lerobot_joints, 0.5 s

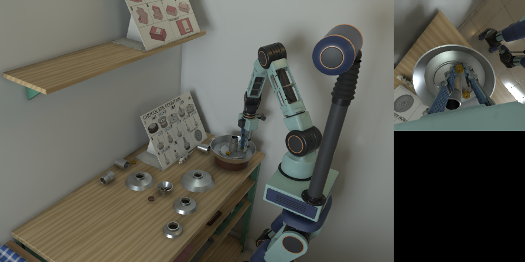R joints 20 36 -21 117 24 31 60, 372 -258 884, 1 0 -100, -88 48 0, 23. Torso joints 400. Base. Camera -223 1291 1897, 43 -75 -50, -85 -53 6
{"j1.pos": 19.9, "j2.pos": 35.8, "j3.pos": -20.7, "j4.pos": 117.2, "j5.pos": 24.4, "j6.pos": 31.0, "j7.pos": 60.4, "grip.pos": 17, "t1.pos": 399.7, "forward.pos": 0.0, "left.pos": 0.0, "turn_left.pos": 0.0}

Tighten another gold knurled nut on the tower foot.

{"j1.pos": 11.3, "j2.pos": 38.2, "j3.pos": -30.9, "j4.pos": 117.3, "j5.pos": 35.4, "j6.pos": 33.6, "j7.pos": 93.0, "grip.pos": 9, "t1.pos": 399.8, "forward.pos": -0.2, "left.pos": 0.0, "turn_left.pos": 0.0}
